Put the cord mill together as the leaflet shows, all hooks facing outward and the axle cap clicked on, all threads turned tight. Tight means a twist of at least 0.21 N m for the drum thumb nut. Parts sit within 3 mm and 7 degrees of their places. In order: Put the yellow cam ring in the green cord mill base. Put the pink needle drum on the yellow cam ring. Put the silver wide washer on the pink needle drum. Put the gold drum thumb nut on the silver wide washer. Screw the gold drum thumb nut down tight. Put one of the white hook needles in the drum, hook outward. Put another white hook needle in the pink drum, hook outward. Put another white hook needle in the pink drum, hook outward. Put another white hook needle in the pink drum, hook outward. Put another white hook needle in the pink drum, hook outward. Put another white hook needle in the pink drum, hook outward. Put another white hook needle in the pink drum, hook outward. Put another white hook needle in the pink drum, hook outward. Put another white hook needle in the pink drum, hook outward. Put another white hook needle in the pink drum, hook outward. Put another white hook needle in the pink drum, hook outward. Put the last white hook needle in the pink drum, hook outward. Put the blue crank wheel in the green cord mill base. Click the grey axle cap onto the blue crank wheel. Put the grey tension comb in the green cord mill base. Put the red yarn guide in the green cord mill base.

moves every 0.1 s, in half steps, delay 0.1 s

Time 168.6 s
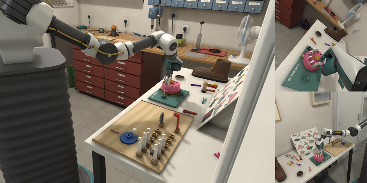C526 R551601504498600499558501582002t515533624i516556625m506545563r490542556l478542551e465555454

R489536506500524498500
R484518511500544498500
R479504518500560498500
R479498520500564498500
R483494519500554498500
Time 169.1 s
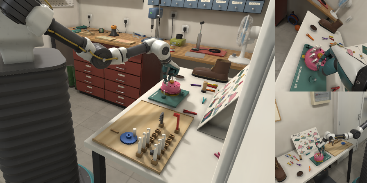C526 R548606507499600500583501555002t515533624i516556625m506545563r490542556l478542551e457562459

R490496514500538498500t502512496i502489496r500501500
R495498507500522500500t501504499i501496499
Rt500499500i500501500r500499500
Rt500497500i500503500r500499500
R496496501t500495500i499505500
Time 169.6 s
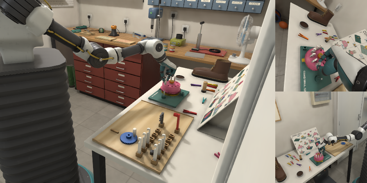C526 R547607508499600500592501539005t515531624i516558625m506545563r490542556l478542551e454562461

R496496501t500494500i499509499m500500502r500500503l500499501
Rt500497501i499507500m500499507r500499504l501498505
Rm500500506r500499507l500499504
R498490500m500500503l500499503
R498478500m500500502r500499504l500500502
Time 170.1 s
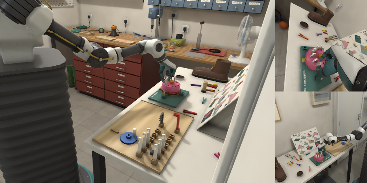C526 R546606508499600500592501539014t515527625i515567625m506544569r490541563l478540556e454562461

R495460495500502500500m500500502r500500502
R491444483498504500500r500500502l500500502
R484446456496510499500m500500502
R476470421494518499500m500500502l500500502
R469494396492524501500m500500502
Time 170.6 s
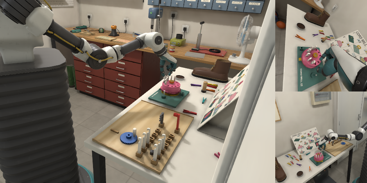C526 R544597500500600498595501533013t515527625i515567625m507544572r490540566l478540558e451566459

R468502388492526501500m500500502
R468502388492526501500l501499501
R467502386490526502500
R468500388490526502500m500500501
R468502388490528502500
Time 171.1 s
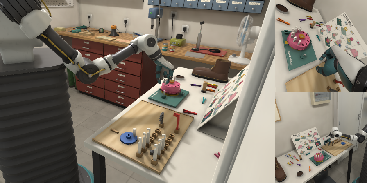C526 R537597472498600492599503511013t515527625i515567625m507544574r490540566l479539560e445578446

R468502388492528499500
R469502386492528499500
R468500388490526502500
R468500388490526502500
R468500390492526501500
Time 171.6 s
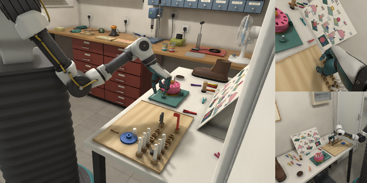C526 R529598443495599486599503487013t515527625i515566625m507544574r491540566l479539560e441585428

R470500390492526501500
R470500388490526502500
R468500388490526500500
R468500388490526500500
R468500388492528501500
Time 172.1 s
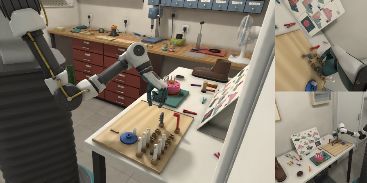C526 R521599415491598481594502465013t515527625i515566625m507544574r491540566l479539560e437586401

R472504397492526501500
R476510409492522501500
R480518434494516501500
R488524466
R495520493
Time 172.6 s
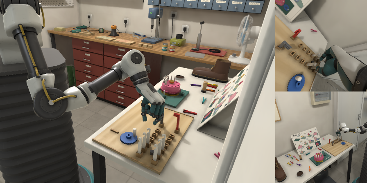C526 R516603395487597478587500450013t515527625i515566625m507544574r491540566l479539560e434579379

R500510502
hold
R500498502
hold
hold
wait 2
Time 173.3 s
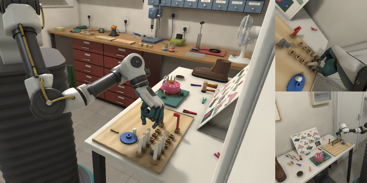C526 R516605394487597478587500450013t515527625i515566625m507544574r491540566l479539560e433579379

R501498504
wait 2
R500496502
hold
R500498502
R498508502500502500500
R496518501
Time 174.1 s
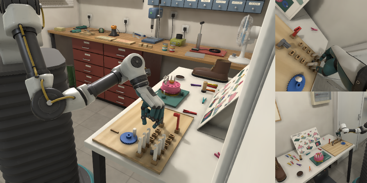C526 R516605395487597478587500450013t515527625i515566625m507544574r491540566l479539560e433580380

R496524501
R498522500500500498500t500506500i500496500
R498514502
R498506502t500506500i500495500
Rt500505500i500495500
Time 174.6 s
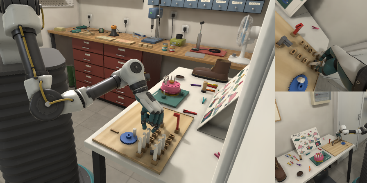C526 R516610394487597478586500449007t515532625i515563625m507544574r491540566l479539560e431581381

Rt500505500i500495500
Rt500505500i501495500
Rt501504499i501496499
Rt501510496i502490496m500500498r500500498l500501498
Rt502517493i503484493m500500497r500500497l500500497
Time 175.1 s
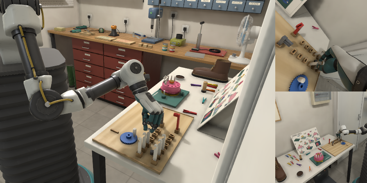C526 R516610394487597478586500450002t515535625i516560626m507544574r491540566l479539560e431581381

Rt502517493m500500497l501500497
R498490502t502517494i502484494m500500497r500500497l501500497
R498480502m500500497r499500497
R498458502m500500497l500500498
R501436504m500500497r500500497l500500498
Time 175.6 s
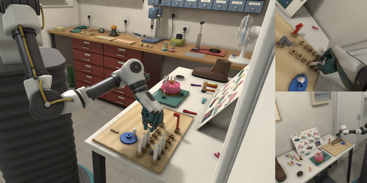C526 R516608394487597478586500450000t515536624i516559625m507544569r490540561l479539555e432580380

R507430527500492500500
R518450566500476500500m500500497r500501497l500501498
R528470601500462502500
R533482616500456500500m500500497l500501498
R533486618500454500500
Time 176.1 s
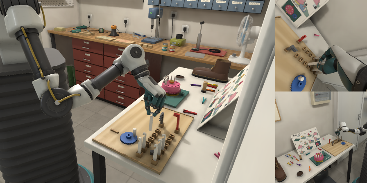C526 R520597408491597476594500466000t515536624i516559625m507544565r490541558l479540552e438585397

R533488616500454500500m500501498r500501499l500501499
R533488614500456500500
R532486612500456498500
R530486612500456498500r499501499
R531486614500454498500
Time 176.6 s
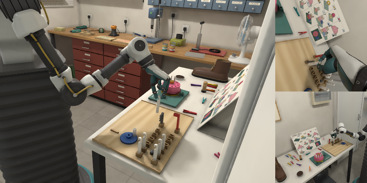C526 R529594436501597474600500504001t515536624i516559625m507545563r490542557l478541551e441586425

R531486614500454500500
R530486612502456500500
R530486610502456500500
R530488610502456500500
R530486610502456498500
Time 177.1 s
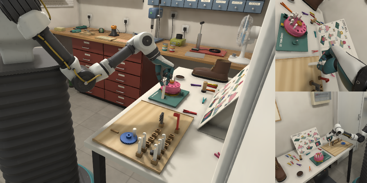C526 R538591464510597476591501541001t515536624i516559625m507545563r489542556l478541551e446579443

R530486612502456498500
R530486612502454500500
R530486612500454500500
R529490605500458500500
R524498591502464500500
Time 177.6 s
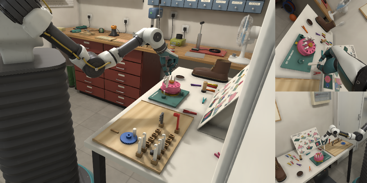C526 R547589493518596481569501573001t515536624i516559625m507545563r489542556l478541551e455566456

R516510566502472500500
R506520533
R500520510
R498510500502500500500
hold
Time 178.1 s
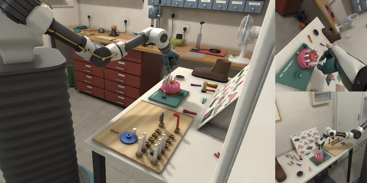C526 R550592504521597485556501583001t515536624i516559625m507545563r489542556l478541551e458561459

hold
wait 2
R496498499
hold
R496496499
hold
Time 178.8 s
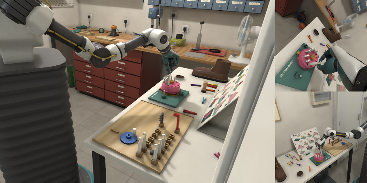C526 R550593504521597485556500583001t515536624i516559625m507545563r489542556l478541551e457561459

hold
hold
R496502499502504498500
R495506497504506497500
R494510499
R496508501
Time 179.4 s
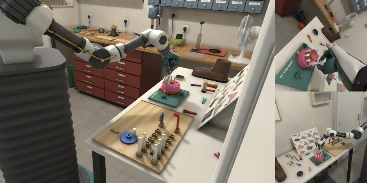C526 R550594503521597486558499581001t515536624i516559625m507545563r489542556l478541551e456563458

R496508501
R498506500
R498502500
hold
hold
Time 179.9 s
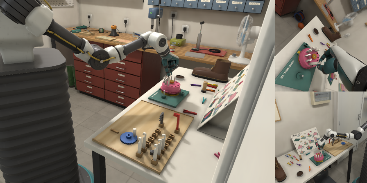C526 R550596504521597486558499581001t515536624i516559625m507545563r489542556l478541551e456563458

R496508501
R496522501
R496540501
R498544502500502500500
R493538505500518500500
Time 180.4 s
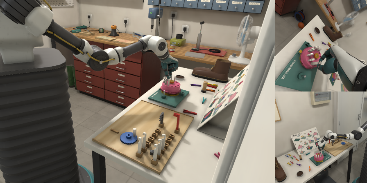C526 R550603504521597486559499581001t515536624i516559625m507545563r489542556l478541551e455564457

R488520512500538498500
R481506520500554498500
R482498524500560498500
R485496521500552500500
R490496514500540500500t502513496i502488496r500501500
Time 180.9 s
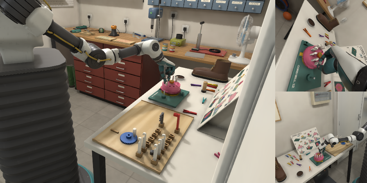C526 R547607507514597479586499551001t515536624i516559625m507545563r489542556l478541551e451562464

R493496505498522500500t501504499i501496499r500501500
R494498503t500499500i500501500r500499500
Rt500497500i500503500r500499500
Rt500495500i499505500
Rt500492500i499507500m500498503r500499502l500499501
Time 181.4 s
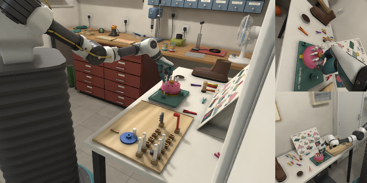C526 R546607508512597477590499543006t514533624i516562625m507545563r490542556l478541551e451560466

Rt500494500i499504500m500499503r500499506l501498505
R498496500m499499508r500499505l500499504
R498490500l500499503
R498476500m500500504r500500502l500500502
R497460492500502498500m500500502r500500502
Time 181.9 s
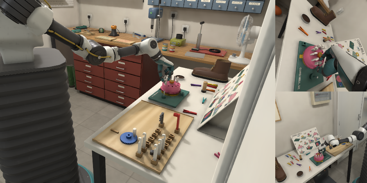C526 R546605508512597477590499543013t514527624i515567625m506543571r490540562l478539556e451560466

R494444479500506500500m500500502r500500502l501500502
R491450449500512500500r500500502
R487468415500520500500m500500502r500500502l501500502
R482492387500526500500r500500502
R483500379500528500500
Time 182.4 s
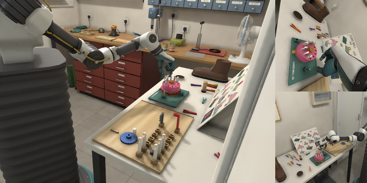C526 R544597493509597476595498531013t514527624i515567625m506543573r490540565l479539559e448568461

R483502379498528502500m500501501l500500501
R483500379498528502500
R483500383498528500500
R483500381498528500500
R483500381498528500500
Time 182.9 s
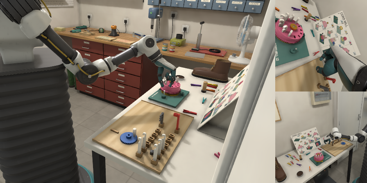C526 R540598463503597475600499508013t514527624i515567625m507544574r490541566l479539560e445579445

R483500381500528502500
R483500381500526502500
R483500379498528500500
R483500379498528500500
R483500381498528500500
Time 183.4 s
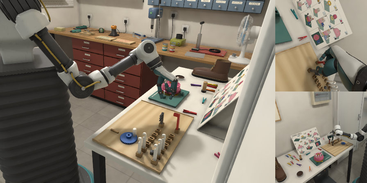C526 R536599432497597475599499484013t514527624i515567625m507544574r490541566l479539560e445584423

R483498381498528500500
R483498381500528502500
R483498381500528502500
R483498381500526500500
R482502389498524500500
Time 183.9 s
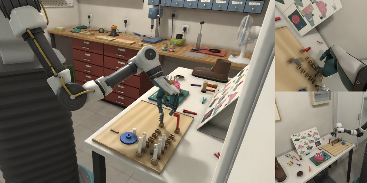C526 R532600402490597477592500462013t514527624i515567625m507544574r490541566l479539560e444580393

R484508401498522500500
R489518427500518500500
R493524461500510500500
R498522488
hold
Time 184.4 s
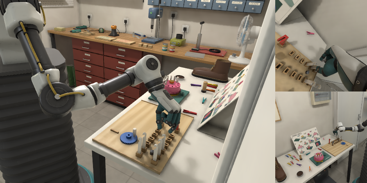C526 R529604386487597478587500451013t514527624i515567625m507544574r490541566l479539560e442574377

hold
hold
hold
R496508501500502500500
R494520499
R494526501
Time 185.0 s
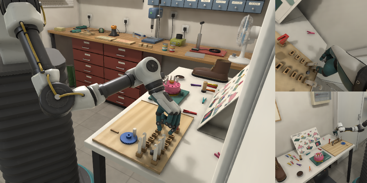C526 R529606386487597478587500450013t514527624i515567625m507544574r490541566l479539560e441575378

R498522500t501505500i501495500
R498514502
R498506500i500495500
Rt500504500i500495500
Rt500504500i500495500
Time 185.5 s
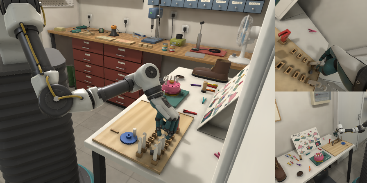C526 R529611386487597478587500450006t515532624i515562625m507544574r490541566l479539560e440576379

Ri501495500
Rt500502499i500497499
Rt501508497i502491497m500500498r500500499l500500499
Rt501515495i502486494m500500497r500500497l501500497
Rt502517494i503484494m500500497
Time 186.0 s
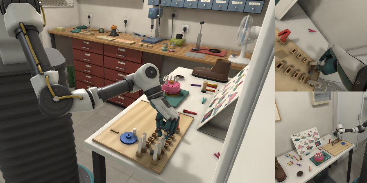C526 R529611386487597478587500450002t515534624i516558625m507544573r490541565l478539559e440576379

Rm500500497r500500497
Rm500500497r500500497l501500498
R499496504m500500497l500500498
Rm500500497r500500497l500500498
Rm500500497l500500498
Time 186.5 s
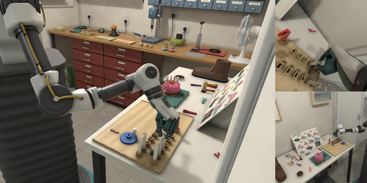C526 R529611386487597478587500450001t515535624i517558625m507544569r490540561l479539555e440576379

Rm500500497r500501497l500501498
hold
Rm500500497r500501498l500501498
R498490502
R498478502
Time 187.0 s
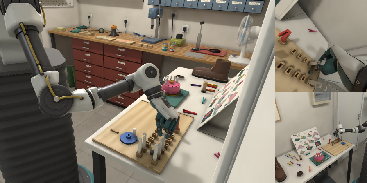C526 R529610386487597478587500450001t515535624i517558625m507544564r490541557l478541552e440576379

R501456504m500501499r500501499l500501499
R501434506500498502500
R509428529503488504500
R520448569505472507500r499501499
R531472604508460511500
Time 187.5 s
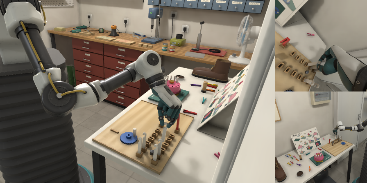C526 R531598392487597479591503458001t515535624i517558625m507545563r490542556l478542551e445574380

R537482617510454510500
R539484619510452510500
R537484615510452510500
R533484618510452508500
R529484619507452507500
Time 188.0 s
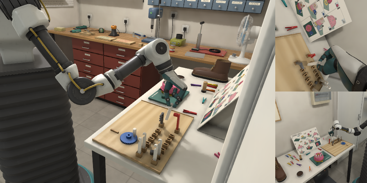C526 R541594421486597481599514498001t515535624i517558625m507545563r489543556l478542551e455577407

R525486619507452503500
R519486620504454499500t503515495
R514486622503456493500
R508486623503456491500
R504488623502456489500
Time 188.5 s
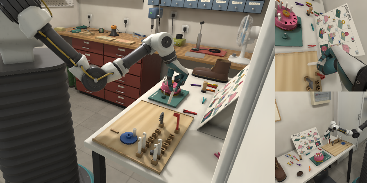C526 R546592451494598479592513536002t516535624i517558625m507545563r489543556l478542551e459574430

R504486623502456489500
R503488621502458487500
R505488621502458487500
R503488621500456490500
R505486619500456490500
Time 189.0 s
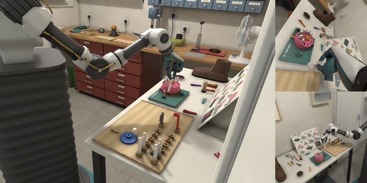C526 R549590482511598481573506568002t516535624i517558625m507545563r489543556l478542551e458568448

R504490615502458489500
R502500601502464489500
R501510575503474491500
R499520541501486496500
R498520513
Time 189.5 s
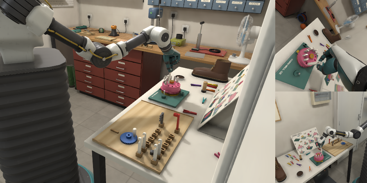C526 R551591504522597486552501585002t516535624i517558625m507545563r489543556l478542551e459560458

hold
hold
hold
hold
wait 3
R496496499
